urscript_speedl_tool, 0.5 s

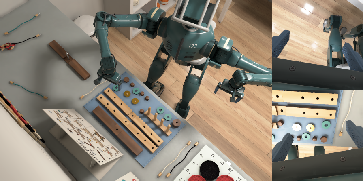R -102 1329 705, 0 100 0, -87 0 49, 110. L 530 1341 644, 0 100 1, -87 -1 48, 110. Base. Camera 2370, 3 89 45, 100 -3 0

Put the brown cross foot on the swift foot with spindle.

speedl(in_tool([0.000, 0.000, 0.000, 0.00, 0.00, 0.00]), a=5) # right
rq_move(0) # right
speedl(in_tool([0.000, 0.000, 0.000, 0.00, 0.00, 0.00]), a=5) # left
rq_move(0) # left
set_base([0.055, 0.037, 0.138])
